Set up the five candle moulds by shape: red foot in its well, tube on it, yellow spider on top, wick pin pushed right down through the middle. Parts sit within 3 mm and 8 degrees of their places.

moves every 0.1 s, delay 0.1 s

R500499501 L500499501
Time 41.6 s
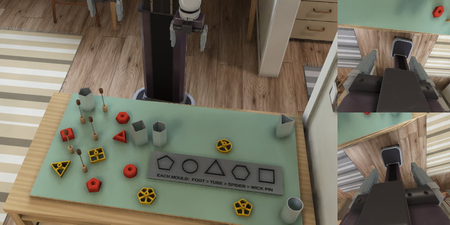C549 R444709549500600501403500523094e440594588 L519718516500600500403500523094e523602554

B504499501
B513497504
R499500500 B527494508
B539492511
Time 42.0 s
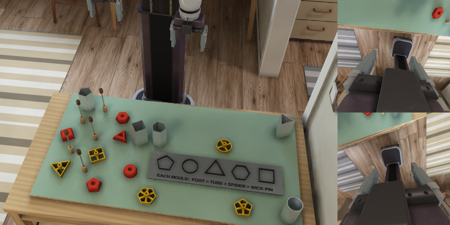C549 R444709547500600500403500523094e440594586 L519717515500600500403500523094e522602552

B549490514
B555489516
B557489516
L500499502 B555489515
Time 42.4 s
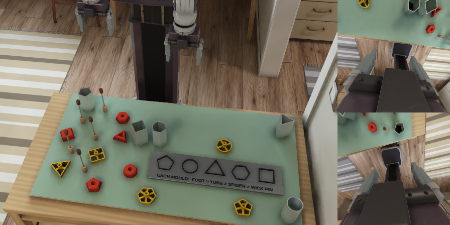C549 R437709524500600501402500518094e433594566 L514718495500600500402500518094e517602536

B550490514
B542491513
B531494509
B518496505
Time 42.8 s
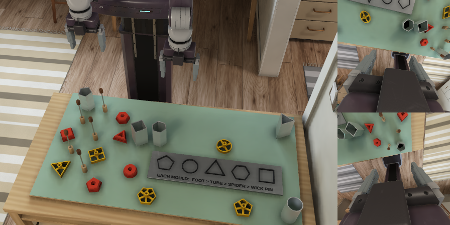C549 R433709504500600501401500514094e426594544 L510718477500600501401500515094e512601518

hold
hold
hold
hold
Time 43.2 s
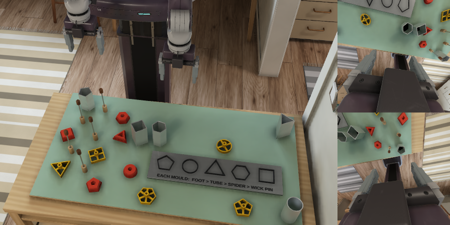C549 R433709502500600501401500514094e425593540 L510718476500600500401500514094e511601514

hold
hold
hold
hold
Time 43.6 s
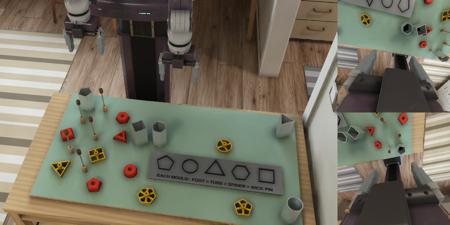C549 R432709501500600501401500514094e425594539 L510718475500600500401500514094e511602513

hold
hold
hold
R499503500e500504499 L500503500e500504499
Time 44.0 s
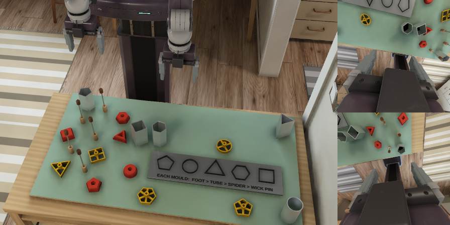C549 R433709502500600501401500514094e425594539 L510718476500600500401500514094e511602514

R499510500e500510500 L499510500e500510500
R500517501e500518500 L499517501e500518500
R500523502e500522499 L500522502e500523499
R500526502e501524497 L500525502e500525497
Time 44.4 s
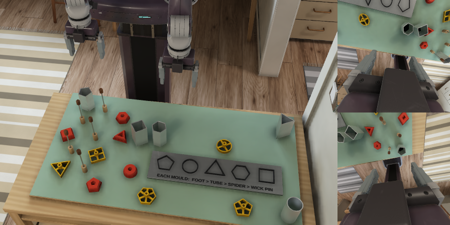C549 R432715501500600501401500514094e425598539 L510724475500600500401500514094e510606513

R500525501e501524497 L500525501e500524497
R500522501e500523499 L500523501e500523499
R500521501e500522500 L500521501e500522500
R500521502e500521500 L500520501e500522500
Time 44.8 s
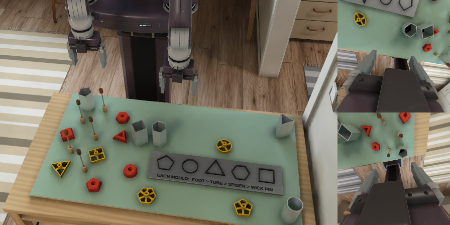C549 R433725501500600501401500514094e425608538 L510734475500600500401500514094e511616512

R500520501e500521500 L500519501e500521501
R499519501e500521501 L500519501e500521501
R499517501e499520503 L499518501e500520502
R500512501e499517505 L499512501e500516504
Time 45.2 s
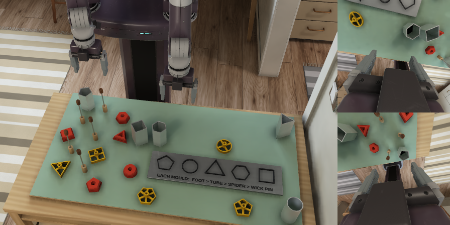C549 R432734501500600501401500514094e425617538 L510743475500600500401500514094e511625512

R500505501
L500500502
hold
hold
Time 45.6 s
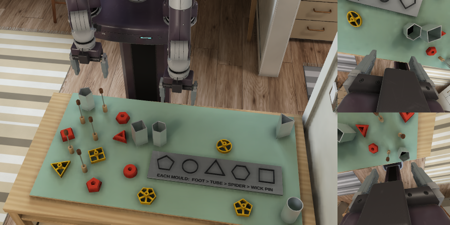C549 R433736501500600501401500514094e425621540 L510745476500600500401500514094e511629514

hold
L495498500500502500500
L489496499500504500461
L478498496500509500500
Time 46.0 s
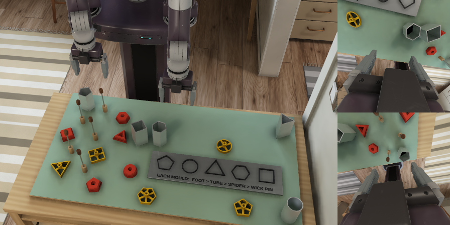C549 R433736501500600501401500514094e425621539 L509745475500600500401500516094e510629514

L468501493500513500500
L459505491500517500500
L454508490500519501500
L452510490500519501500
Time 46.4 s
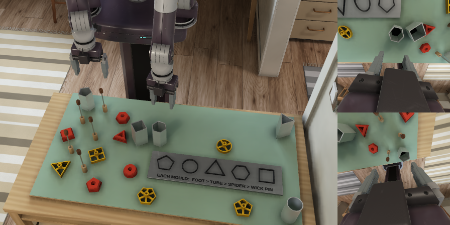C549 R433736501500600501401500514094e425621539 L497746472501600501405501532055e503631512

L452510489499519501500
L452511489499520501500
L452513490499520501500
L454517490500519501500
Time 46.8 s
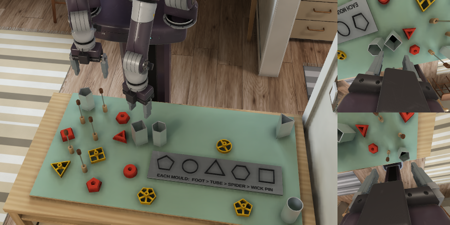C549 R432736501500600501401500514094e425621539 L475751467501600501420500560055e492637507

L458521491500517501500
L471528494499512501500
L485534497499506501500
L494534499
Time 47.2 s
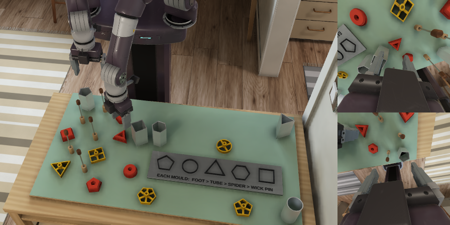C549 R432737501500600501401500514094e425621539 L460761464501600500434500575055e481648503

L499530500
L501521500
L501513501
L500506502
